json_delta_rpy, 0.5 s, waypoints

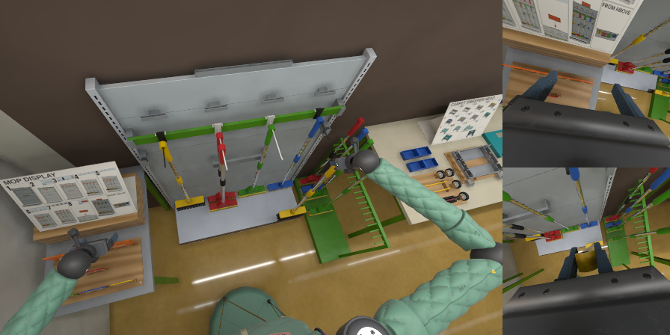R 669 -524 381, 42 -2 -91, -5 -100 0, 30. L 622 503 291, 51 -2 -86, -5 -100 0, 102. Base. Camera 339 67 1355, 37 -20 -91, -28 -95 9

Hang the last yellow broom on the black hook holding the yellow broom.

{"right": {"position": {"x": 8.0, "y": 196.4, "z": 1.5}, "rotation": {"roll": 0.4, "pitch": -0.1, "yaw": 0.2}, "grip": 0.23}, "left": {"position": {"x": -0.1, "y": 0.7, "z": -0.4}, "rotation": {"roll": 0.0, "pitch": -0.1, "yaw": 0.0}}}
